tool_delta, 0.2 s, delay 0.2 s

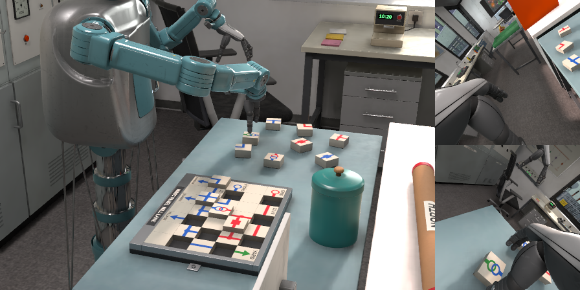R 117 723 1892, 0 100 0, 15 0 99, 82, tips 15 -1 124, 21 95 125, 4 95 125. L 65 607 2261, 0 100 0, -99 0 -14, 96, tips 15 12 123, 21 -106 124, 4 -106 125. Base. Camera 789, 0 39 92, 100 -1 0

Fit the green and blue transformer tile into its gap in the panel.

R500500522500500500487t500510500i500491500m500492500 L500500500 B500500500
